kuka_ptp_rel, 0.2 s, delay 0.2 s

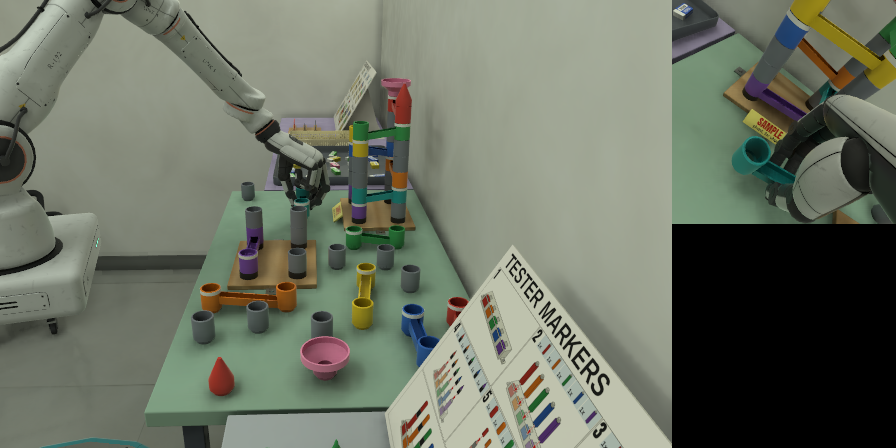R joints -37 38 95 -66 39 85, 655 340 57, 0 0 -100, 97 -22 0, 17, tips 22 46 177, 34 85 178, 8 84 178, -14 58 83, -30 58 75. Torso joints 528. Base. Camera 360 -988 556, 26 89 -38, 96 -28 0

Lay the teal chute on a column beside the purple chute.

PTP_REL {A1 3.14, A2 -6.18, A3 5.26, A4 6.98, A5 -6.48, A6 -11.79}
GRIP(1.8)
SET_ring({ring_x -0.9, ring_y 1.7, ring_z -1.3})
SET_little({little_x -0.4, little_y 0.9, little_z -0.6})
